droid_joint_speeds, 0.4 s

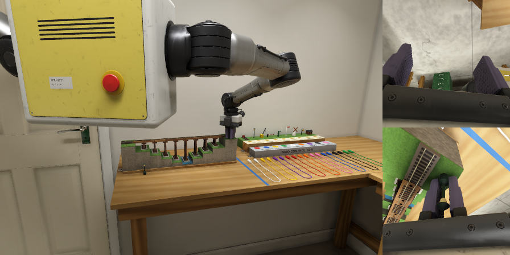R joints 84 42 -109 80 -91 67 -118, 586 -299 145, -1 0 -100, -39 -92 1, 12. L joints 16 125 11 116 133 -98 28, 302 410 602, 0 0 -100, 0 -100 0, 94. Torso joints 653. Base. Camera -502 -285 444, 96 16 -24, 16 -99 0

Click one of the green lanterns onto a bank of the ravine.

[-0.05, -0.01, 0.00, -0.03, -0.01, -0.05, -0.03, 1.00, 0.00, 0.00, 0.00, -0.01, 0.00, -0.01, 0.00, 0.00, -0.001, 0.000, 0.000, 0.000]
